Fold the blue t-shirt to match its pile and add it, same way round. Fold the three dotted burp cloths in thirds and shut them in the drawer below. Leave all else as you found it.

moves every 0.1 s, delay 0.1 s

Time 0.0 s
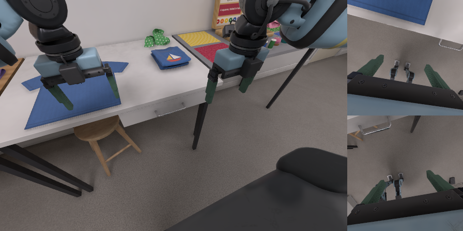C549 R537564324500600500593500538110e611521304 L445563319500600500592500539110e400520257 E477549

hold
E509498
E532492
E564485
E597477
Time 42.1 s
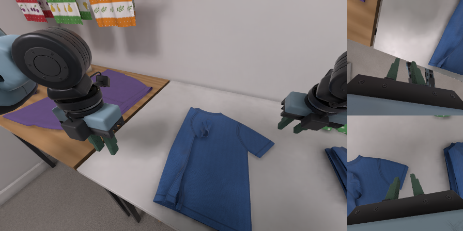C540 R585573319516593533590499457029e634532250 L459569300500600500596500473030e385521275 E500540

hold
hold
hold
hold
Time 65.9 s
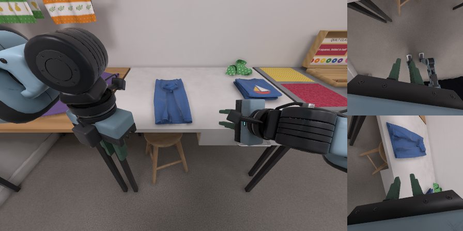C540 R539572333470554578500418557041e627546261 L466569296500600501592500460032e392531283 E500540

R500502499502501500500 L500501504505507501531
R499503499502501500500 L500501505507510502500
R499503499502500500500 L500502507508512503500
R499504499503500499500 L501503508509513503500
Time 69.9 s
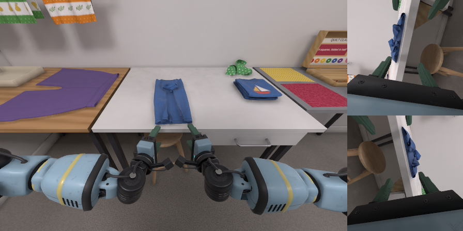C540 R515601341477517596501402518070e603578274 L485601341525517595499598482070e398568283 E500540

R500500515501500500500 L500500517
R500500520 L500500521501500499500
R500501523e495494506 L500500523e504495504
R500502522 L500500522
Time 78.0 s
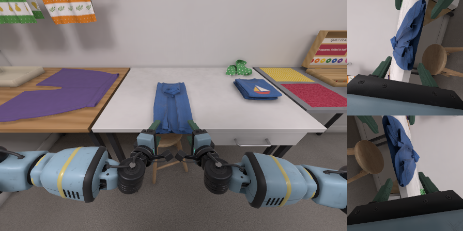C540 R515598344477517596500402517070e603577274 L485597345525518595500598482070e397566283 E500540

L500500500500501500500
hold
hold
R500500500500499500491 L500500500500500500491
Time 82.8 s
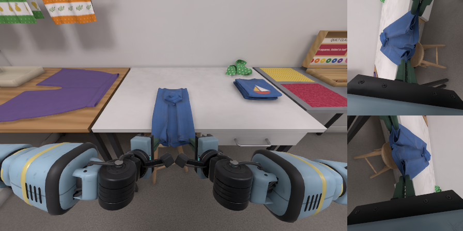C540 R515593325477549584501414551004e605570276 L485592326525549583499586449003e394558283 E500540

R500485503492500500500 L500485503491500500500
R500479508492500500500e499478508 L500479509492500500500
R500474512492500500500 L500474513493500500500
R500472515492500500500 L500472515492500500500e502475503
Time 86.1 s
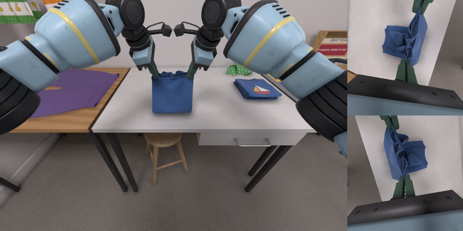C540 R514553371476590537502462592004e570532293 L484552372524590536499538407003e427527293 E500540

R500500497 L500500497 B503500500
R500500496 L500500496499500500500 B504500500
R500500495 L500500495 B505500500
R500500494 L500500495 B505500500
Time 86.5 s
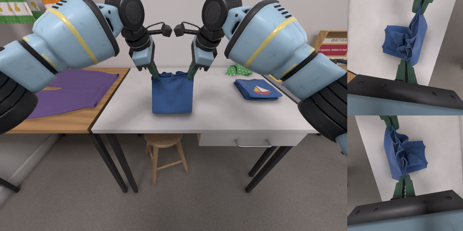C540 R514553370476590538502462592004e572533293 L484552371524590536499537407003e425527294 E500540

R500500494 L500500494 B506500500
R500500493 L500500492 B507500500
R500500492 L500501492 B508500500
R500500492 L500501492 B509500500
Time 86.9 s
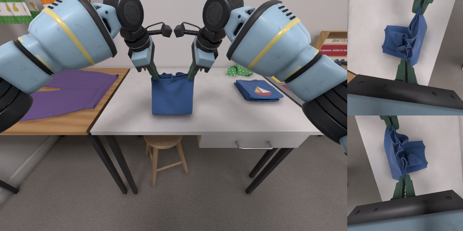C540 R514553367476590538502462592004e575534293 L484552368524590536499537407003e422528293 E500540

R500500491 L500500491 B509500500
R500501490 L500500490 B510500500
R500500489e504502501 L500500489e491497497 B510500500
R500500489e509499498 L500500489 B511500500
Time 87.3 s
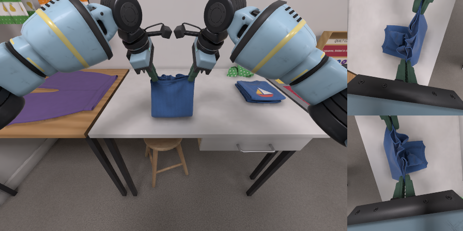C540 R514553363476590538502462592004e578535292 L484552364524590536499537407003e418528293 E500540

R500501488 L500500488 B512500500
R500500487 L500501487 B513500500
R500500487 L500500487 B513500500
R500500486499499500500 L500500486 B513500500
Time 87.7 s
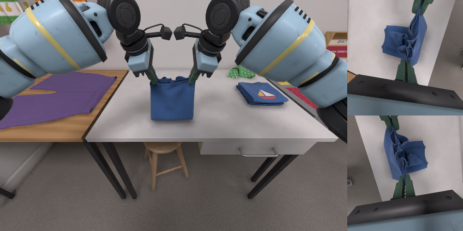C540 R514553358476590538502461592004e581535291 L484552359524590536499538407003e415528291 E500540

R500500486 L500500486 B514500500
R500500486 L500500486 B515500500
R499501485 L500501485 B515500500
R500500484 L500501484e491496496 B515500500
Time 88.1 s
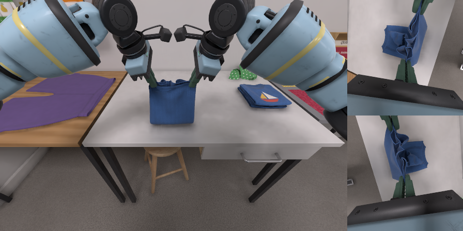C540 R514553351476590537501462592004e585536291 L484552352524590536499538407003e410528291 E500540

R500500484 L500500484e491496496 B515500500
R500500484 L500499484 B516500500
R500501484 L500500484 B517500500
R500501484 L500500484499500500500 B517500500
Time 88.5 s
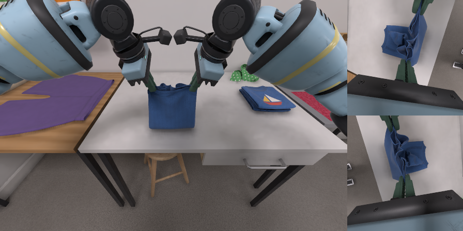C540 R514553344476590537501462592004e589537290 L484552345524590536499538407003e406527290 E500540

R500500483 L500500483 B516500500
R500499483 L500500482 B516500500
R500500483 L500500482 B517500500
R500501483e507497497 L500500483 B517500500
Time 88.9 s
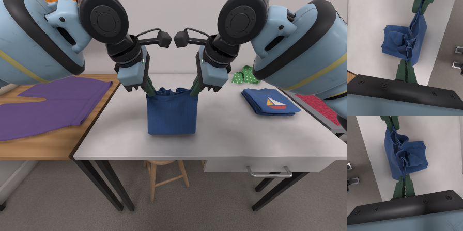C540 R514553337476590537501462592004e591538288 L484552338524590536499537407003e404527288 E500540

R500500483e507497497 L500500484 B517500500
R500499482 L501500483 B517500500
R500500482 L500500482 B517500500
R500501484 L500500483 B517500500
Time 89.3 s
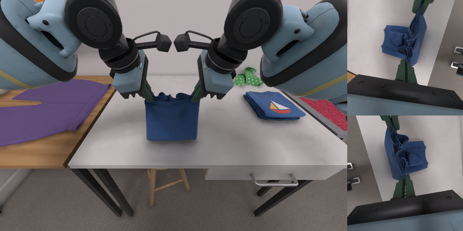C540 R514553328476590537501462592004e594537288 L484552330524590536499537407003e400527287 E500540

R499500484 L500500483 B517500500
R500500483 L500500483 B517500500
R500500483 L500500484 B517500500
R500501484 L500500484e497495497 B516500499
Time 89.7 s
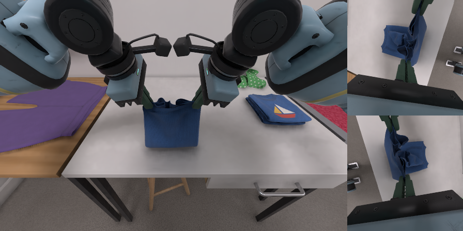C540 R514553321476590537501462592004e595538287 L484552322524590536499537407003e398527286 E500540

R500500484 L500500484 B516500499
R500499484 L500500484 B516500500
R500500485 L500500485 B515500501
R500501485 L500500486 B514500500
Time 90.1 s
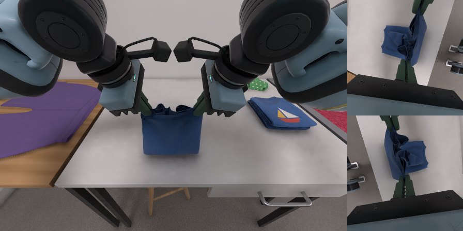C540 R514553314476590537501462592004e596537286 L483552315524590536499537407003e397525285 E500540

R500500485 L500500485 B514500500
R500500486 L500500485 B514500500
R499500487 L500500487 B514500500
R499500487 L500500488 B513500500
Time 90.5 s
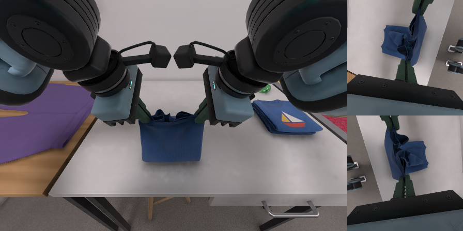C540 R514553308476590537501462592004e597537286 L483552309524590536499537407003e396525284 E500540

R500500488 L500500488 B512500500
R500500488 L500500488 B511500500
R500500489 L500500489 B511500500
R500500490 L500500489 B511500500
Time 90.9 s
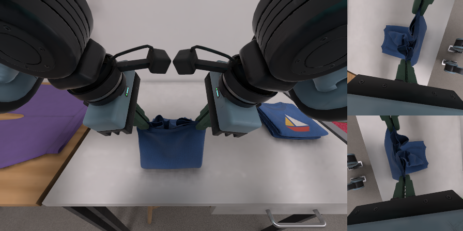C540 R513553302476590537501462592004e597537286 L483552304524590536499537407003e395524284 E500540

R500500490 L500500490 B510500500
R500500491 L500500491 B509500500
R500500491 L500500492 B508500500
R500500492 L500500493e499495498 B507500500
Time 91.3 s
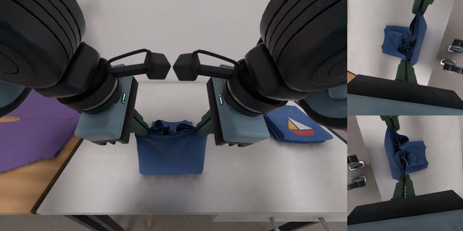C540 R513553298476590537501462592004e597536286 L483552299524590536499537407003e395524283 E500540

R500500494 L500500493 B506500500
R500500494 L500500494 B506500500
R500500495 L500500495 B505500500
R500500496 L500500496 B504500500
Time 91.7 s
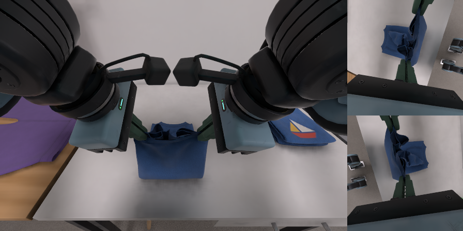C540 R513553296476590537501462592004e597536286 L483552297524590536499537407003e395523282 E500540

R500500496 L500500496 B503500500
R500500497 L500500497 B503500500
L500500498
R500500499
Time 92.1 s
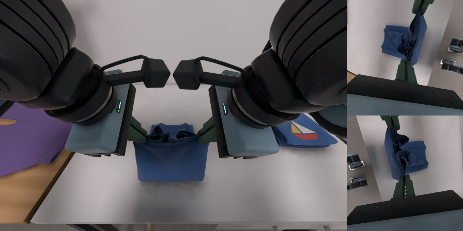C540 R513553294476590537501462592004e596536286 L483552295524590536499537407003e395522282 E500540

hold
hold
hold
hold
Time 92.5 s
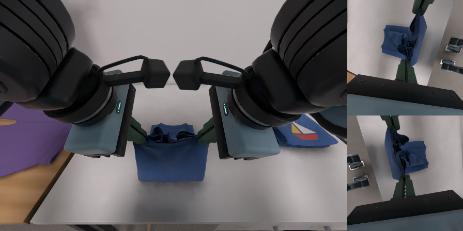C540 R513553294476590537501462592004e596535285 L483552295524590536499537407003e395522282 E500540

hold
R500501502e502498499 L500501502499500500500
R500502505498500500500e505494497 L500502505498500500500
R500503509496500500500e506495497 L500503509497500500500
R501504513495500500500e504500498 L500504512496500500500
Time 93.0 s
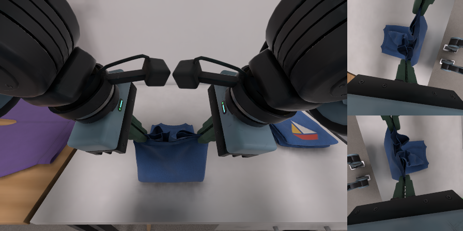C540 R513554296476591535501465593004e598534285 L483553297524591534499535406003e395523283 E500540

R501507518494500500500e501506500 L500507517494500500500
R500509521493500500500e501509501 L501509521493500500500
R500511523492500500500 L501511522492500500500
R500510523492500500500 L500510522492500499500
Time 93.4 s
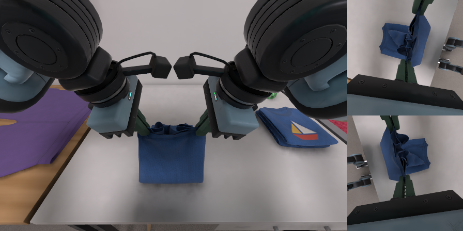C540 R514558305476594525501475597004e598537285 L484557306524594524499525403003e396527284 E500540

R500511522491500500500 L500511522492500499500
R500512522491500500500 L500511522492500500500
R501513522492500500500 L500513521492500500500
R501514522492500500500 L500514521492500500500
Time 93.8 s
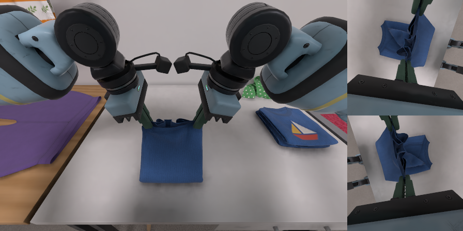C540 R514563315476596512501488599004e595541287 L484562315525596511499512401003e399532287 E500540

R500514521492500500500 L499514521492500500500
R500515521492500500500 L499514521492499500500
R500515520492500500500 L500515520492499500500
R500515520492500500500 L500516520492500500500
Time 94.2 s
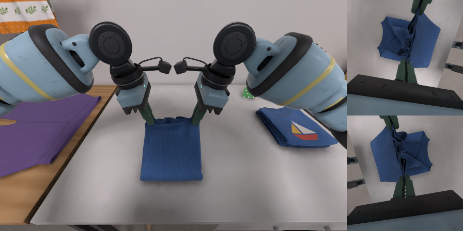C540 R514570324476597499500501600004e590545289 L484569325525597499499499400003e405537289 E500540

R500516520493500500500 L500516520493500500500e516505507
R500516520493501500500 L500515520493500500500e516504506
R500516520493501500500 L500516520494500500500
R499516520494500500500 L500517520494500500500
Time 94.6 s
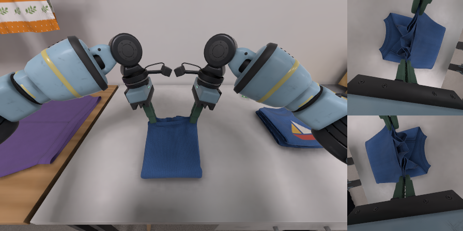C540 R514577333476596488501512599004e583547291 L484576334524596488499488401003e412539292 E500540

R500517519494500500500 L500517519493500500500
R500518518493500500500 L500518517493500500500
R500519516494500500500 L500519516494500500500
R500519514495500500500 L499519515496500501500
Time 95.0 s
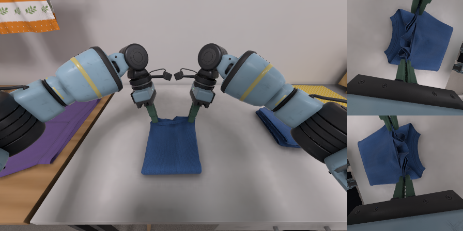C540 R514585341475594478501522597004e574549293 L484584341524594478499477403003e422543294 E500540

R500517512496500500500 L500517512497499501500
R500514509497500500500 L500514509497499500500
R500510506 L500509506498500500500
R500506503499500499500 L500505503499500500500
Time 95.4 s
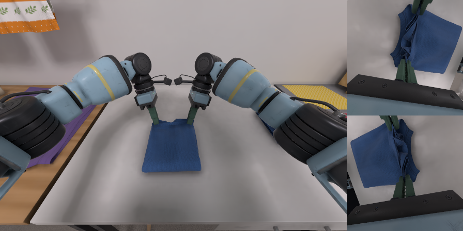C540 R514591345475593474500527596004e567550293 L484590346524593474499473404003e429546295 E500540

R500502501 L500502501
hold
hold
R500500500
R500500500500500501522 L500500500500500500524
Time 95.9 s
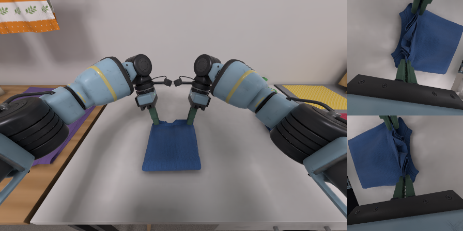C540 R514592345476593473500528596004e566550293 L484591346524593473500473404003e429546295 E500540

hold
hold
hold
hold
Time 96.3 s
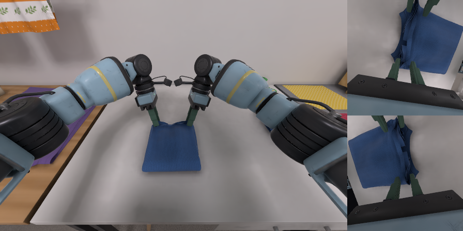C540 R514592345475593473500528596026e566550293 L484591346524593473500473404027e429546295 E500540

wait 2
R500500501 L500500501
R500500503501501500500 L500500503501500500500
R500500505503501500500 L500500505503501500500
R500499507505500500500 L500499507504501500500
R500498510506500500500 L500498510505500500500
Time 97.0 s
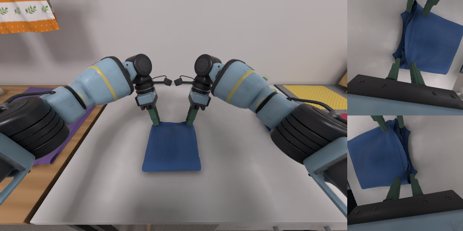C540 R514592346475594475501526597026e566550293 L484591347524594475499475403027e430546295 E500540

R501497513507500500500 L500497513507500500500
R500495511507500500500e505493499 L500495511508500500500
R500492508508500500500 L500492508508500500500
R500486504508500500500 L500486504508500500500e487489499
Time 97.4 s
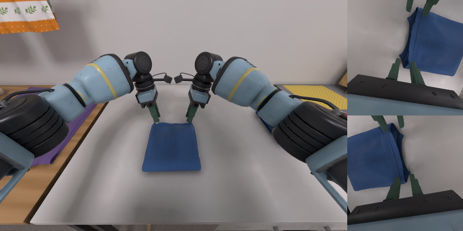C540 R514590351475596486501514599026e569547293 L484589352524596486499486401027e429544295 E500540

R500480502508500500500 L500480502508500500500
R500477500508500500500 L500478500507500500500
R500479499507500500500 L500480500507500500500
R501483499504500500500 L498483499505500500500
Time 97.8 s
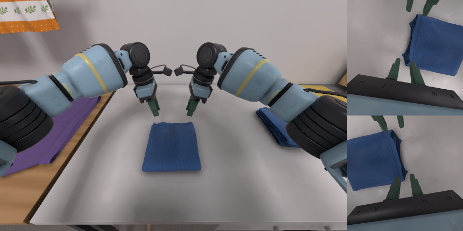C540 R514581352476597498501502600026e574544293 L484580353524597497499497400027e423538294 E500540

R503487498502500500500 L495487498503500500500
R505489496502500500500 L492489496
R507490495502500500500 L489489495501500500500
R509490494502500500500 L486490494502500500500
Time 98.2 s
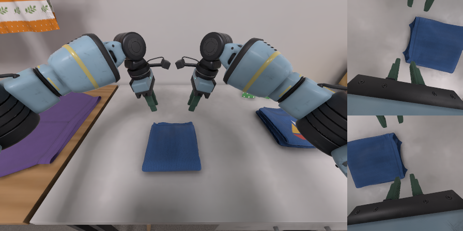C540 R516575351476597503501498600026e578542292 L481574352524597502499502400027e417536293 E500540

R511490494502500500500 L482491494502500500500
R512491493502500500500 L479492493502500500500
R514493492 L476493492
R515495492501500500500 L474494491501500500500e474497490
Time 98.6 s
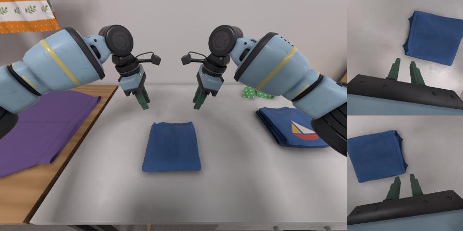C540 R521571348476597506501494600026e585542290 L473570349524597505499506400027e407536290 E500540

R515496492502500500500e520498493 L474495491502500500500e474497489
R514497492 L477497492e477500489
R512498493501500500500 L481499494e483500491
R508500495 L486500496500500500500
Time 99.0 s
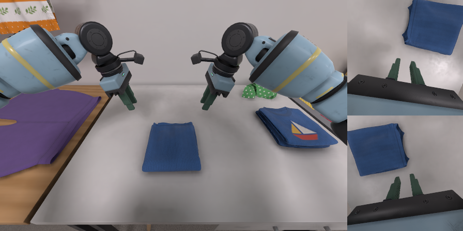C540 R527570345476597508501492600026e593542288 L462569346524597507499508400027e397535286 E500540

R505500498 L491500497
R502501499
L499500500
hold
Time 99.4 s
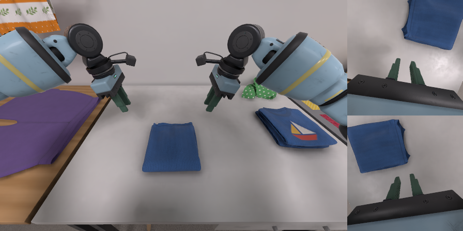C540 R529570344476597508501492600026e594542287 L459569345524597508499508400027e395536285 E500540

hold
R499500499501498500540
R496500498501496500540
R493500497500494499540
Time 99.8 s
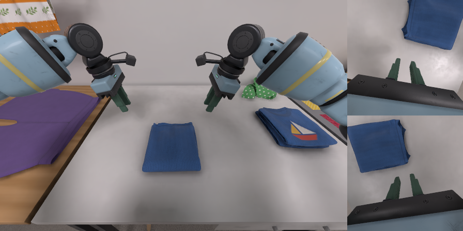C540 R528570343475597508498491600041e594542287 L459569345524597507499508400027e395536285 E500540

R489501495500491498540
R486501493501487497540
R484502492502484496540
R483503492502483496500
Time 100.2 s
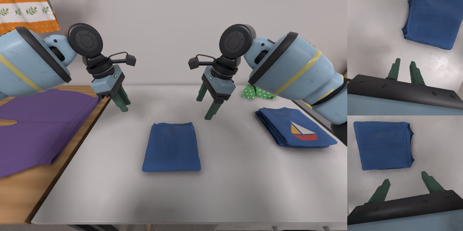C540 R523571340479598505479490597099e590542289 L459569345524597508499508400027e395536285 E500540

R483503492501483496500
R483504492501483496500
R484504492502483496500
R486505492502483497500
